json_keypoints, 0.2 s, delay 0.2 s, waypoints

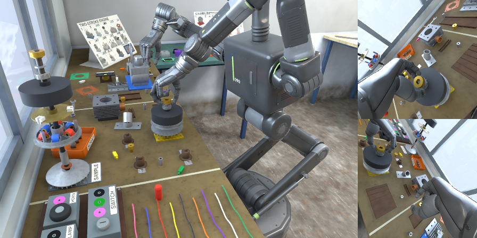R 394 -281 205, 0 0 -100, 91 42 0, 11, tips 15 28 124, 15 65 125, 6 43 74, -10 40 66, -21 39 59. L 439 -25 144, 0 1 -100, -90 45 0, 39, tips 15 -20 125, 24 -74 125, 6 -73 125, -10 -40 66, -22 -39 59. Base. Camera 779 758 555, -39 -78 -50, -90 44 1
{"right": {"points": [393.6, -281.7, 324.8, 379.7, -287.7, 204.8, 407.7, -274.7, 204.9], "thumb": [15.0, 28.3, 124.2], "index": [15.2, 65.3, 125.4], "middle": [6.3, 43.1, 74.4], "ring": [-10.0, 39.8, 65.8], "little": [-21.1, 38.7, 59.4]}, "left": {"points": [439.2, -26.0, 264.2, 412.8, -12.2, 144.3, 465.5, -38.4, 144.1], "thumb": [14.7, -19.7, 124.6], "index": [24.0, -73.7, 125.4], "middle": [5.8, -73.4, 124.8], "ring": [-9.7, -40.3, 65.7], "little": [-21.5, -39.1, 59.4]}, "base": [0.0, 0.0, 0.000]}

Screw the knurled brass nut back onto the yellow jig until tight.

{"right": {"points": [393.7, -282.6, 324.8, 379.8, -288.6, 204.7, 408.1, -275.5, 204.9], "thumb": [15.0, 28.1, 124.2], "index": [15.0, 65.0, 125.3], "middle": [6.2, 43.1, 74.5], "ring": [-10.1, 39.9, 65.9], "little": [-20.7, 38.7, 59.3]}, "left": {"points": [439.1, -26.3, 264.5, 410.5, -34.4, 144.6, 467.7, -19.0, 144.5], "thumb": [14.7, -18.9, 124.6], "middle": [5.8, -72.7, 124.7], "ring": [-9.8, -40.4, 65.5], "little": [-21.4, -39.1, 59.5]}, "base": [-0.3, -0.1, 0.000]}
